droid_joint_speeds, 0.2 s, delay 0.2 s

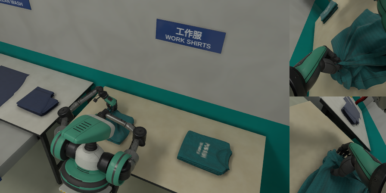R joints 103 -1 -88 83 83 -54 -4, 459 239 835, 10 0 -99, 6 100 1, 62, tips 15 8 124, 21 85 125, 4 86 125, -12 86 122, -28 88 110. L joints 97 41 -69 65 110 -81 -66, 642 195 871, 7 0 -100, -6 100 0, 2, tips 15 -35 125, 22 -52 126, 2 -52 126, -13 -48 122, -28 -49 110. Torso joints 135. Base. Camera -639 -681 2336, 69 31 -65, 43 -90 2

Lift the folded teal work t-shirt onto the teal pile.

[0.00, 0.00, 0.00, 0.00, 0.00, 0.00, 0.00, 0.47, 0.000, 0.000, 0.000, 0.000, 0.000, 0.000, 0.000, -0.005, 0.000, 0.000, -0.005, 0.000, 0.001, -0.006, -0.004, 0.00, 0.00, 0.00, 0.00, 0.00, 0.00, 0.00, 1.00, 0.000, 0.000, 0.000, 0.000, 0.000, 0.000, 0.000, 0.000, 0.000, 0.000, 0.000, 0.000, 0.000, 0.000, 0.000, 0.000, 0.000, 0.000, 0.00]
